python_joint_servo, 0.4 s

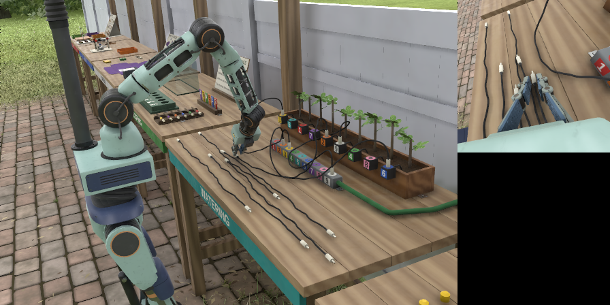R joints 11 53 15 106 62 38 36, 506 205 898, 4 70 -71, 100 -6 0, 18. Torso joints 441. Base. Camera -161 -1485 1595, 32 87 -36, 92 -38 -9
arm.servo_j([0.190, 0.931, 0.255, 1.855, 1.081, 0.669, 0.622])
arm.gripper.move(0.018)
torso.move(0.441)
base.move(0.000, 0.000, 0.000)

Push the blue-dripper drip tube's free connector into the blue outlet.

arm.servo_j([0.179, 0.978, 0.266, 1.830, 1.096, 0.644, 0.604])
